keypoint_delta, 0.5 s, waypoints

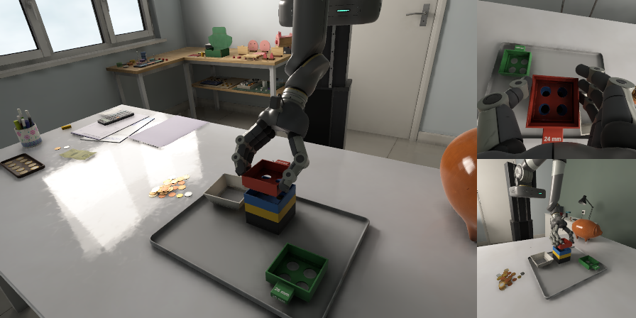R 26 365 590, -45 70 -56, -82 -7 57, 87, tips 0 -58 176, 30 43 178, 0 53 178, -30 52 178. Base. Camera 1269, -4 48 88, 100 8 0

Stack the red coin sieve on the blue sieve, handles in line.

R502512502487500508512502491t500511500i500499500m500491500r500493500 B500500500
